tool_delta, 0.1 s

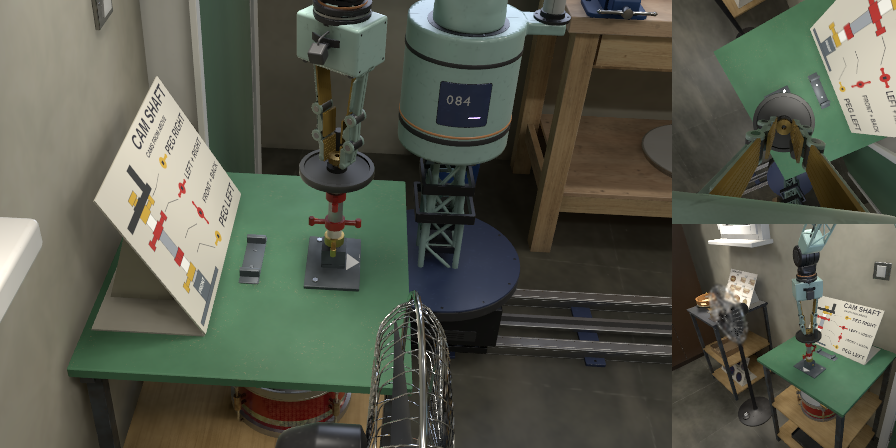R 25 729 1219, 0 100 0, -80 0 60, 29. Camera 979, 2 59 81, 100 -3 0

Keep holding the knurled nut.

R501500500500500533494
